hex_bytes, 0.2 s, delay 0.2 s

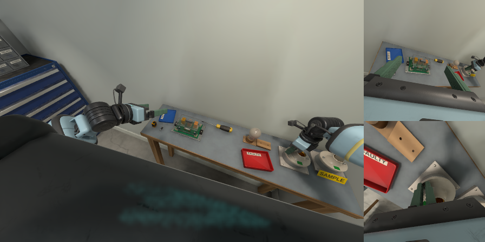R 558 577 296, 0 100 -1, 83 1 55, 8. L -117 361 386, 61 44 66, 79 -27 -55, 110. Base. Camera 641, 0 75 66, 100 0 0

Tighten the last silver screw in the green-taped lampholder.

7F980A8007F07EED74FFF800800800800800800000800800800
